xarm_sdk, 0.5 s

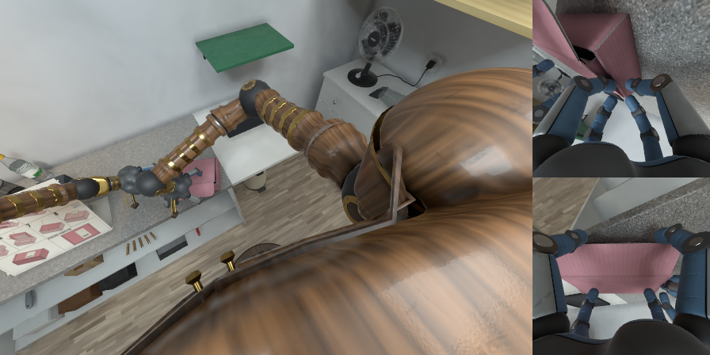R 573 109 97, 34 -15 -93, 88 40 26, 146, tips 0 -84 178, 84 -2 178, 0 82 179, -82 0 179. L 706 191 89, 20 -74 -64, -17 62 -77, 28, tips 0 24 179, 22 -2 178, 0 -24 179, -24 0 179. Base. Camera 92 -30 849, 40 -24 -88, -51 -86 0
right.set_servo_cartesian([573.3, 108.8, 96.6, 164.4, 15.7, 109.9])
right.set_gripper_position(637)
right.move_thumb(0.0, -83.7, 178.5)
right.move_index(83.7, -2.1, 178.4)
right.move_middle(0.2, 82.4, 179.0)
right.move_ring(-82.1, -0.2, 179.0)
left.set_servo_cartesian([705.9, 190.9, 88.8, -129.6, -0.1, -165.1])
left.set_gripper_position(121)
left.move_thumb(0.0, 23.5, 178.8)
left.move_index(22.4, -2.5, 177.9)
left.move_middle(-0.1, -23.9, 178.7)
left.move_ring(-23.9, 0.2, 178.7)
base.move(0.0, 0.0, 0.0)

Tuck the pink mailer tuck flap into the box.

right.set_servo_cartesian([604.2, 96.4, 115.1, 165.4, 14.5, 110.3])
right.set_gripper_position(633)
right.move_thumb(0.0, -82.3, 179.0)
right.move_index(81.3, 1.5, 179.1)
right.move_middle(0.2, 82.9, 179.0)
right.move_ring(-82.9, -0.2, 178.9)
left.set_servo_cartesian([705.4, 191.7, 82.6, -130.3, 0.4, -165.1])
left.set_gripper_position(122)
left.move_thumb(0.0, 23.6, 178.8)
left.move_index(33.7, 18.4, 181.1)
left.move_middle(-0.2, -24.0, 178.6)
left.move_ring(-24.0, 0.2, 178.7)
base.move(0.1, 0.1, 0.0)
